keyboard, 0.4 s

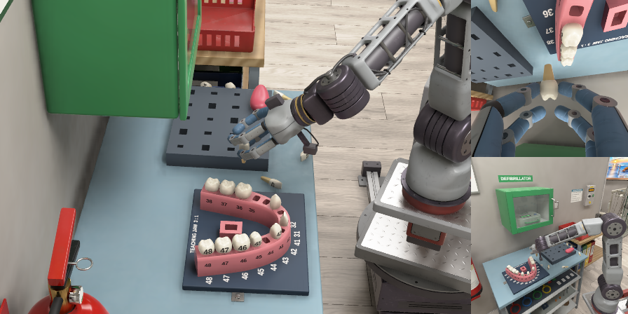R 37 933 1292, -72 64 25, -33 1 -95, 21, tips 18 -18 146, 18 19 146, -18 15 145, -18 -13 145. Base. Camera 1100, 2 60 80, 100 -3 0

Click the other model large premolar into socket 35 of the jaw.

> d25 f41 s40 e8 l1 x15
